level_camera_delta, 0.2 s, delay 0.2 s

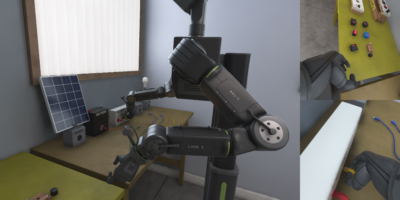R -182 441 1333, -55 81 -19, 47 49 73, 1, tips 13 29 90, 15 47 91, 5 38 54, -9 36 48, -18 35 44. L -113 350 539, -57 43 71, 31 -68 66, 12, tips 14 -22 90, 14 -57 92, 5 -36 63, -8 -34 55, -18 -33 50. Base. Camera 477, 1 21 98, 100 -4 0

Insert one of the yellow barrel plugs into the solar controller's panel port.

R488499503500500500499t505520487i505481485m500500500r500501499l500500499 L500500500500500500501t500501500i500500500m500500501r500500499l500500500 B500500500
